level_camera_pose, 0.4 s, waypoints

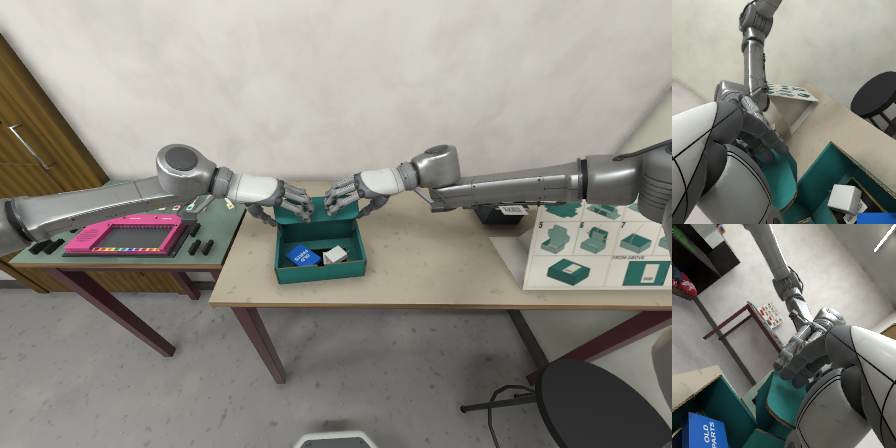R 26 384 446, -59 80 11, -78 -52 -35, 81, tips 11 3 134, 24 100 135, 6 101 135, -12 101 131. L -111 386 422, 40 89 22, -92 38 12, 83, tips 11 -2 134, 25 -100 135, 6 -102 134, -11 -101 131. Base. Camera 1424, 0 69 73, 100 0 0
R507596361441580511422448465081t500500500i500500500m500500500r500500500 L472596356540589522408538512083t500500500i500500500m500500500r500500500 B500500500

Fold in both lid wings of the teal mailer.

R507594365426565517433429479081t500499500m500499500r501500500 L472597356540589522408538512080t500498500i500501500m501502501
